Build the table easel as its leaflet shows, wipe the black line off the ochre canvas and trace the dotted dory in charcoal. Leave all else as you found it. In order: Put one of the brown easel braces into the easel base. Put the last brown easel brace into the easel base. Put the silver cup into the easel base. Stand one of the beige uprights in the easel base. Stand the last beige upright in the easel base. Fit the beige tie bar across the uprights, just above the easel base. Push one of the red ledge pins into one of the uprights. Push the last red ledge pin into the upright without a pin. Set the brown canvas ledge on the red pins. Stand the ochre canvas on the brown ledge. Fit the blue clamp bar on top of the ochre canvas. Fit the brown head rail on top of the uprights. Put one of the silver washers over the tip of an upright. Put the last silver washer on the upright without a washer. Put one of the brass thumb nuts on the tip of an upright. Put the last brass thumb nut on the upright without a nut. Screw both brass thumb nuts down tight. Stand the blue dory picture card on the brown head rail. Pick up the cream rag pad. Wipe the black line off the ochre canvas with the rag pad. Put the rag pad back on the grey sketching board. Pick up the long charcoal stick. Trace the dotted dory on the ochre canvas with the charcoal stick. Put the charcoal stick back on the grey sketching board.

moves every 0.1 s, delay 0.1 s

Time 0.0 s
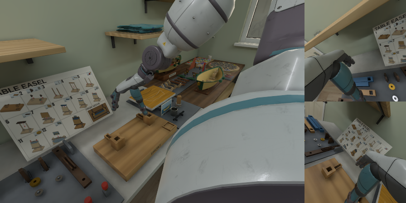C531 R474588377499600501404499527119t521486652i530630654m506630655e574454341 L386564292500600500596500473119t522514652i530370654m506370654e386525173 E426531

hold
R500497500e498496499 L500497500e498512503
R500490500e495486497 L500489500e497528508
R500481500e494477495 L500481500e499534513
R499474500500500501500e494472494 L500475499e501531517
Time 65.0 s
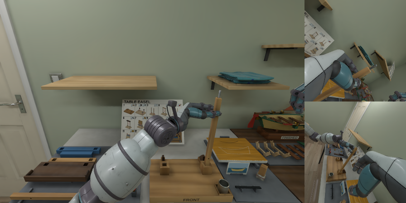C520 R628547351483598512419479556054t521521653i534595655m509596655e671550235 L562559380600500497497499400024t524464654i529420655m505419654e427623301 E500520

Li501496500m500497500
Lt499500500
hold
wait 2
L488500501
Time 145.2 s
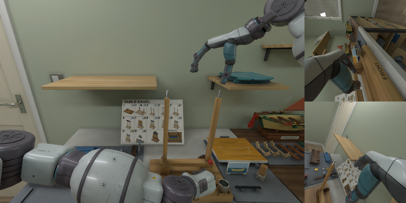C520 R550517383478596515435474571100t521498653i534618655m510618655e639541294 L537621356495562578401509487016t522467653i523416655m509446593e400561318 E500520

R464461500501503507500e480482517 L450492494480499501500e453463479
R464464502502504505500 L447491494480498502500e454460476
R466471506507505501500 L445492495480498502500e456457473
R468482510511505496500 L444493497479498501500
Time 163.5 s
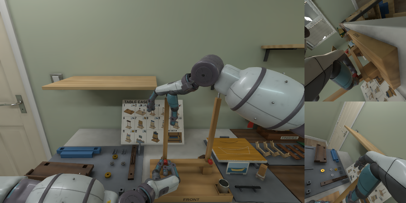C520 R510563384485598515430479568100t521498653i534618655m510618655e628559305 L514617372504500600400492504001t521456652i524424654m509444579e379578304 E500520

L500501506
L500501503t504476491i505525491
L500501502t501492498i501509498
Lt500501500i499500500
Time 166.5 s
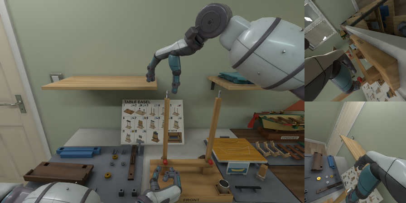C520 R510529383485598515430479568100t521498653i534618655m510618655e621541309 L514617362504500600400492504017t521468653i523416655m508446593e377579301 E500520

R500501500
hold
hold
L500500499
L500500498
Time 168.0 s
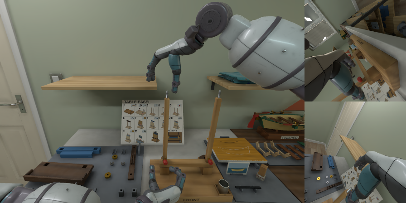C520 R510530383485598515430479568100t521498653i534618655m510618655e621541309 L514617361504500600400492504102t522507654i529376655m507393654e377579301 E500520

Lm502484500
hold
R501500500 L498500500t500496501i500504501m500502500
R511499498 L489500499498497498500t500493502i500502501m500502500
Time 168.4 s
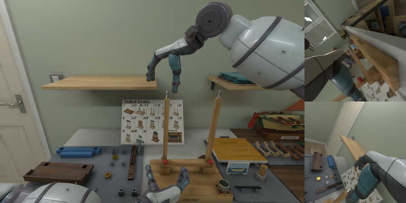C520 R510530383485598515430479568100t521498653i534618655m510618655e621541309 L514617361504500600400492504119t521513652i533370654m509370655e377579301 E500520

R524498494500499500500 L476500498495495495500t500486503i500505501m500506500e484500487
R539497490500498500500e527502480 L463500497492492492500t500499500i500502500m500500499e474499479
R548496487500498500500 L455500497490490490500m500501499e468498473
R553495487500498500500 L451500497489489489500t500506499e467497469
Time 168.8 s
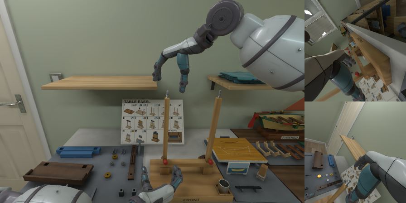C520 R521529380485598515429478567100t521498653i534618655m510618655e631542301 L502618360496509600400500496109t521505654i533376655m509375654e368578293 E500520

R553496487499498500500 L450501499489489488500m500501500e468495468
R553498487499497499500 L451500501489489489500e470494468
R554499487 L451501502489488489500e472491470
R554499486499498500500 L451499502489488489500e474488470
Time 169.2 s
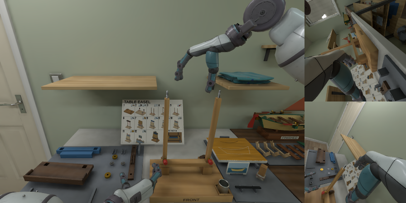C520 R543527375484598515427478564100t521498653i534618655m510618655e644545289 L481619360484526595403514479114t521509653i533375655m509375654e355575280 E500520

R554500486499498500500 L452499503489488489500e474487469
R554502486499497500500 L453498504489489490500e478486470
R554502486499497499500 L453498506489488490500e479485471
R553505486499498499500 L453499507488488490500e481484472
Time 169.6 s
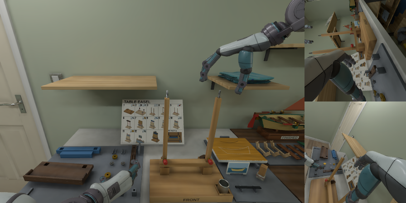C520 R566527369483598514425478562100t521498653i534618655m510618655e654547276 L461619361474544586411524461114t521509653i533375655m509375654e345570267 E500520

R553507486499498500500 L454498508488488490500e483484473
R553510486499498500500 L456499508489488490500e485486475
R552512486499498500500 L459499509489488489500e488485479
R551515486499498499500 L461500509488489489500
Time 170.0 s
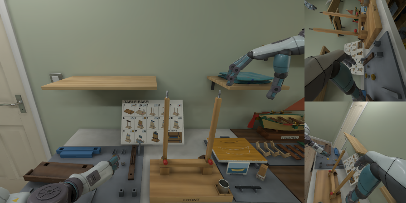C520 R588530363483598514423478560100t521498653i534618655m510618655e662549261 L442619363469562572423528443114t521509653i533375655m509375654e339563257 E500520

R550517486499498499500 L461499510488489490500
R550519486500498500500 L464500509489489490500
R549521486500498500500 L465500510489488490500
R548522486499498499500 L468501510489488489500
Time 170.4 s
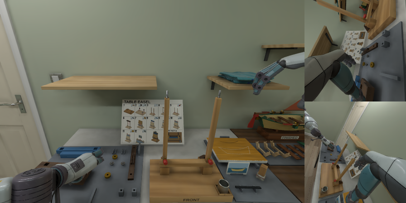C520 R608538357483598513421478557100t521498653i534618655m510618655e668551247 L427620366470577556438528427114t521509653i533375655m509375654e335559250 E500520

R546521487499498499500 L469501511489488489500
R538517490 L470502511488488490500
R528513492499499500500 L470502511488489490500e498491497
R515507496 L471502511489489489500e500491500
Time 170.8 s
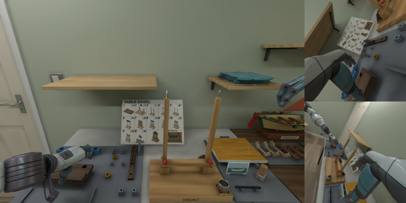C520 R626546352483598512420479555100t521498653i534618655m510618655e670551237 L414621369474589537455523414114t521509653i533375655m509375654e334556248 E500520

L471502511489488489500
L471503511489488489500
L471502511489489490500
R500500500 L471503511489489490500
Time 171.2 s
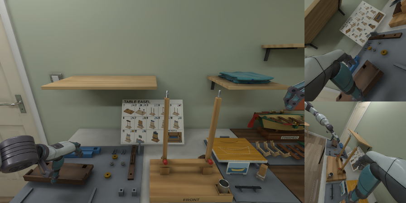C520 R628546351483598512419479555100t521498653i534618655m510618655e671551236 L403622373485597519474514405114t521509653i533375655m509375654e334554248 E500520

L472502511489489490500
L475503509490490491500
L479502507492492492500
L487501505496495495500
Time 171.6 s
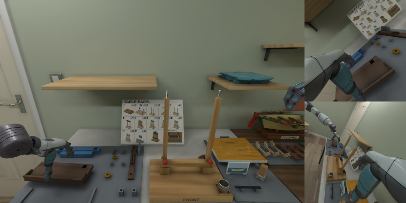C520 R628547351483598512419479555100t521498653i534618655m510618655e671551236 L393624376497600502489502401114t521509653i533375655m509375654e335554249 E500520

L495500502
hold
hold
hold
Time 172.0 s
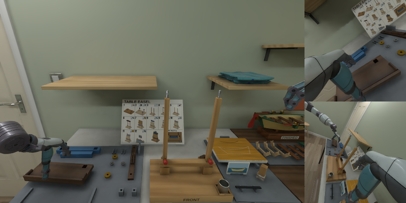C520 R628546351483598512419479555100t521498653i534618655m510618655e671551236 L391624377500600500492500400114t521509653i533375655m509375654e335554250 E500520

hold
hold
L502509500500499500500
L504518500
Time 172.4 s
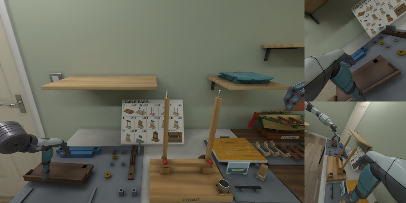C520 R628546351483598512419479555100t521498653i534618655m510618655e671551236 L391625377500600500492500400114t521509653i533375655m509375654e335554250 E500520

L503521500499499500500e502502505
L501518500
L500515500
L500515499
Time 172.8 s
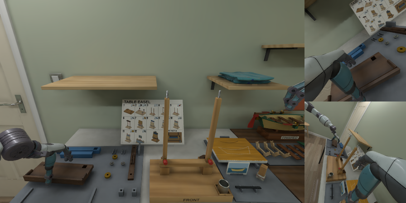C520 R628547351483598512419479555100t521498653i534618655m510618655e671551236 L392633377500600499493499400114t521509653i533375655m509375654e336556251 E500520

L500509500
hold
hold
Lt500499500i500502500m500503500
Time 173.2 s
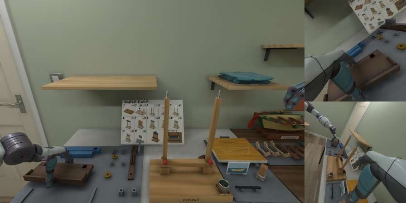C520 R628547351483598512419479555100t521498653i534618655m510618655e671551236 L392635377500600499493499400114t521509653i533375655m509375654e336556252 E500520

Lt500496500i500505500m500506500
Li500505500
Lt500496500i500505500m500506501
Lt500496500i500499500m500500501
Lt500496500m500499500
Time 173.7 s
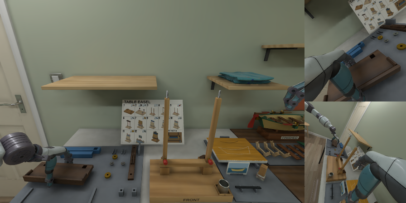C520 R628547351483598512419479555100t521498653i534618655m510618655e671551236 L392635377500600499493499400103t521504653i533381655m509381654e336556252 E500520

Lt500501500i500501500m500501500
Lt500488502i500509501m500508500
Lt501474502i500516502m500515500
Lt501463500i499519502m500519499
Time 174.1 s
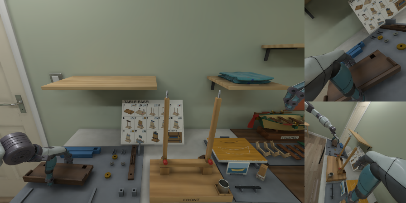C520 R628547351483598512419479555100t521498653i534618655m510618655e671551236 L392635377500600499493499400098t521501654i533382655m509382655e336556252 E500520

hold
Lt501465499i499519501
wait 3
L500489500
L501478500
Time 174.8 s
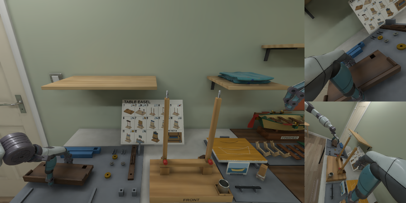C520 R628547351483598512419479555100t521498653i534618655m510618655e671551236 L392634377500600499493499400097t521500654i534383655m509383655e336556251 E500520

L503470500
L507469498500499500500
L517468497500498500500
L527467496500496500500e502490507
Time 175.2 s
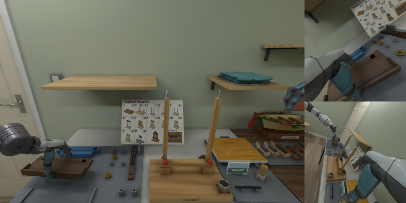C520 R628547351483598512419479555100t521498653i534618655m510618655e671551236 L395622376501600500495500400097t521500654i534383655m509382655e336554251 E500520

Re501497498 L537469493499495500500e505490513
L543468492499494500500e506491516
L546468491499494500500e509492521
L546468491499494500500e511492524
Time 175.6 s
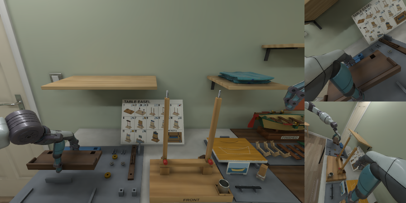C520 R628547351483598511419479555100t521498653i534618655m510618655e671550236 L411609373501600499503499400097t521500654i534383655m509382655e338550257 E500520

L546468491499494500500e514490528
L546468491499494500500t503465500e516489530
L545468491500495500500e517487529
Re500499500 L545465491500496500500
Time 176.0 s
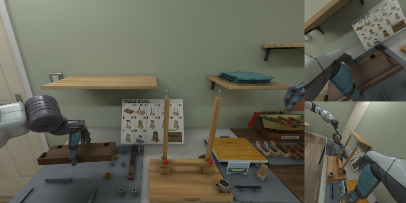C520 R628547351483598511419479555100t521498653i534618655m510618655e671550236 L429597369501600499512499401097t522500654i534383655m509383655e343546268 E500520

L544465490500497500500
L543466490500498500500e519484528
L542461492501499500500e521478527
L541462491502499501500e521479527
